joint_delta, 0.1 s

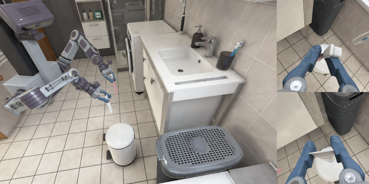R joints 119 15 81 95 75 26 -12, 515 -58 821, 81 2 -58, 3 -100 0, 25. L joints 151 32 33 114 17 -1 -40, 488 125 827, 67 -41 -62, -52 -85 0, 6. Torso joints 430. Base. Camera 835 -627 1387, -17 75 -65, 98 18 -4

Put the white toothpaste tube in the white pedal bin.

R501555409655441537573475 L460541456598467601442494 B500500500
